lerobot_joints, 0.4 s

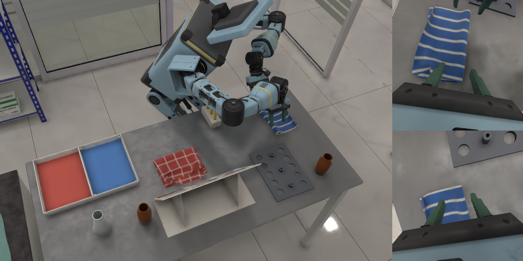R joints 134 43 -101 108 80 -93 114, 542 -249 915, 22 -26 -94, -77 -64 0, 60. L joints 128 10 -95 118 63 -66 65, 423 -111 915, 37 -44 -82, -77 -64 0, 60. Torso joints 347. Base. Camera 451 -1539 2361, -15 60 -79, 95 29 4
{"right_j1.pos": 134.2, "right_j2.pos": 42.7, "right_j3.pos": -100.9, "right_j4.pos": 107.6, "right_j5.pos": 80.2, "right_j6.pos": -93.3, "right_j7.pos": 114.0, "right_grip.pos": 55, "left_j1.pos": 128.1, "left_j2.pos": 10.5, "left_j3.pos": -94.5, "left_j4.pos": 117.7, "left_j5.pos": 62.7, "left_j6.pos": -66.5, "left_j7.pos": 64.9, "left_grip.pos": 54, "t1.pos": 346.6, "forward.pos": 0.0, "left.pos": 0.0, "turn_left.pos": 0.0}

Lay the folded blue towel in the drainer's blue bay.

{"right_j1.pos": 130.6, "right_j2.pos": 45.7, "right_j3.pos": -101.6, "right_j4.pos": 109.3, "right_j5.pos": 74.7, "right_j6.pos": -87.8, "right_j7.pos": 114.1, "right_grip.pos": 55, "left_j1.pos": 125.8, "left_j2.pos": 6.9, "left_j3.pos": -98.0, "left_j4.pos": 116.9, "left_j5.pos": 56.1, "left_j6.pos": -68.9, "left_j7.pos": 68.9, "left_grip.pos": 54, "t1.pos": 346.6, "forward.pos": 0.0, "left.pos": 0.0, "turn_left.pos": 0.0}
